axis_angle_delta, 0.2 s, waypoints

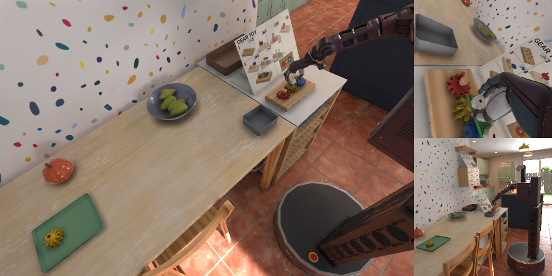R 560 -161 98, 0 -1 -100, 75 66 -1, 32, tips 13 17 105, 20 61 106, 5 62 105, -8 34 55, -19 34 47. Base. Camera 54 605 809, 54 -25 -81, -55 -83 -11

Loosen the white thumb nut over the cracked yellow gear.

position: -0.2 0.1 0.0; rotation: 0.05 0.01 -1.00 14.5; thumb: 0.0 0.0 0.0; index: 0.0 0.0 0.0; middle: 0.0 0.0 0.0; ring: 0.0 0.0 0.1; little: 0.0 0.0 0.0
base: 0.0 0.0 0.0
